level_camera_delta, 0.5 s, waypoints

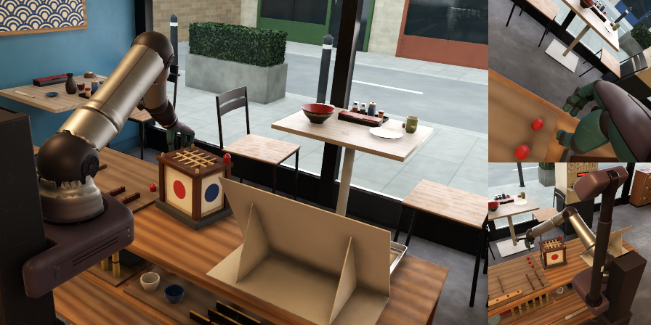R -196 615 1508, 0 100 -1, 62 0 79, 30, tips 15 24 124, 23 69 125, 6 69 125, -10 41 66, -21 39 60. Base. Camera 1580, 2 39 92, 100 -5 0

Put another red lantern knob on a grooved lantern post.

R486568512501500500501t500500500m500500500r500500500l500500500
